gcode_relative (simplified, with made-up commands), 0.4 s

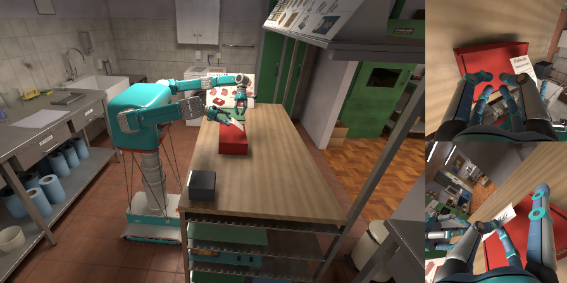R 522 -23 181, 95 0 -31, -31 1 -95, 0, tips 0 -2 123, 83 0 119, 0 5 122, -76 0 121. L 591 89 173, 1 -56 -83, 71 -58 40, 20, tips 0 16 123, 16 0 123, 0 -17 123, -16 0 123. Base. Camera 507 -1117 688, -6 85 -52, 100 9 3

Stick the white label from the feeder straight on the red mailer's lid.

T1 G91 G1 X0.9 Y-0.9 Z-25.4 A-0.2 B4.2 C1.4 S0.0
T2 G91 G1 X0.0 Y0.0 Z0.0 A0.0 B0.0 C0.0 S19.4
